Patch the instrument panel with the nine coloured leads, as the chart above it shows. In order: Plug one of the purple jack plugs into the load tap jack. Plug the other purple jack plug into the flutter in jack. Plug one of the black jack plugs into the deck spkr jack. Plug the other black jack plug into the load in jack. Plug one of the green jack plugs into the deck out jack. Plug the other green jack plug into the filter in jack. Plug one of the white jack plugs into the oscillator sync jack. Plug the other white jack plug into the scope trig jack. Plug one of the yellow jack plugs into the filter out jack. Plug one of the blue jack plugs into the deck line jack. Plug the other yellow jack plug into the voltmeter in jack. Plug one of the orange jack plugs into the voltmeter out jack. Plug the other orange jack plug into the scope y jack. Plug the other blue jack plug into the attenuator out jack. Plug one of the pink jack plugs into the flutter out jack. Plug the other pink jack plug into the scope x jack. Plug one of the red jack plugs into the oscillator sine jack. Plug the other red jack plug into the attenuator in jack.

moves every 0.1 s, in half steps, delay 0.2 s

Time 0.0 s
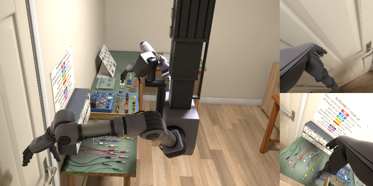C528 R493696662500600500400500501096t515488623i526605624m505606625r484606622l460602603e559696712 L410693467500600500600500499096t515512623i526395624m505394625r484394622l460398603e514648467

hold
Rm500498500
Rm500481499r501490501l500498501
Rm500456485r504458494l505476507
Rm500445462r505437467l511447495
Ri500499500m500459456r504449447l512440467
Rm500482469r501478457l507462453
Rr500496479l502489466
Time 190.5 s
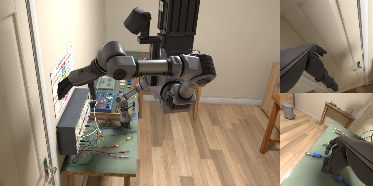C528 R491819705520598502503501400006t516531608i522561610m505543574r489540566l473537559e531715712 L447623477483598514598516508096t515512623i526395624m505394625r484394622l460398603e557595480

R511538482500494500500
R508536491
R503528495
R500514500
hold
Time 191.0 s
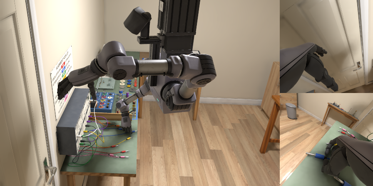C528 R494829701520598502507500400006t516531608i522561610m505543574r489540566l473537559e530723705 L447623476483598514598516508096t515512623i526395624m505394625r484394622l460398603e557595480

hold
R502502499500502500500i500498500
Rt500503500i500495500
R500502500500504500500
Rt500504501i500495500
R499502498500504500500i500495500
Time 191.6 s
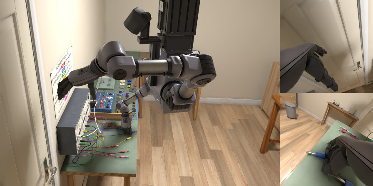C528 R494829701520598502506501400001t516534608i522557609m505543574r489540566l473537559e530723704 L447623476483598514598516508096t515512623i526395624m505394625r484394622l460398603e557595480

R501502497i499495500
R501502497498504501500t499500500i500501500
R499500496t500502499i500497498m500500499r500500499
R487484494499506498500t501507496i500493495m500500497r500500497l500500498
R473464490501508496500t501510495i499489493
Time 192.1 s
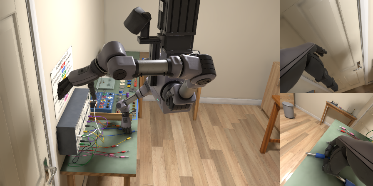C528 R494829701519598501503500400000t516535608i522554609m505543574r489540566l473537559e530723705 L447623476483598514598516508096t515512623i526395624m505394625r484394622l460398603e557595480

R463448485502520487500t501507497i500493496m500500497r500500497l500500497
R459444472503536478500t501504499i500496498m500500497r500500497
R458446457504550467500m500500497l500500498
R461448448504560461500t501506498i499494497m500500497r500500497l500500498
R463456441502564457500t501507497i499493496m500500497r500501497l500500498
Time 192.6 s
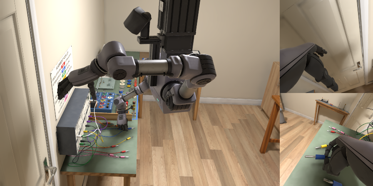C528 R485816694535594497478505402000t515536607i521552609m505543569r489540561l473537556e530717711 L447623476483598514598516508096t515512623i526395624m505394625r484394622l460398603e557595480

R469464439502568455500t502509496i500492495m500500497l500501498
R473470437501568453500t502510496i499491495m500500497r500501498l500501498
R480474439499566454500t502511495i499490494m500500497r500501498l500501498
R480478441499564454500m500501498l500501498
R482482441499564452500t503511495r500501499
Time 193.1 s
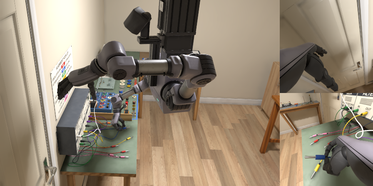C528 R478806677560574470433526431000t514537607i521552609m505543564r488541557l473538553e529717711 L447623476483598514598516508096t515512623i526395624m505394625r484394622l460398603e557595480

R484484440496564451500i499490494m500501499r500501499l500501499
R485486442494564451500
R485486442494562451500
R486488439494562449500
R488488439494562449500
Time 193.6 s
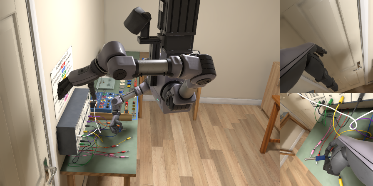C528 R474801660558545432423558473000t514538607i521552609m505545563r488543556l472540551e533720707 L447623476483598514598516508096t515512623i526395624m505394625r484394622l460398603e557595480

R489490441491560448500
R487490437490560446500
R485490436489560447500
R487490435489560447500
R486492433488558445500
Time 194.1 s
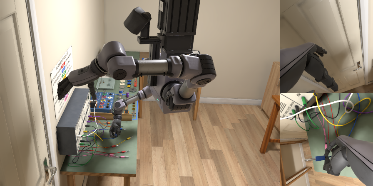C528 R469797643527517405453588502000t514538607i521552609m505545563r488543556l472540551e540725700 L447623476483598514598516508096t515512623i526395624m505394625r484394622l460398603e557595480

R483492430485558444500
R481492430484556446500t503509496i499491495l500501500
R480494427484556444500t503508497i499492496
R476494422483556442500t503505499i500495498
R468496418481554443500t503505498m500501500
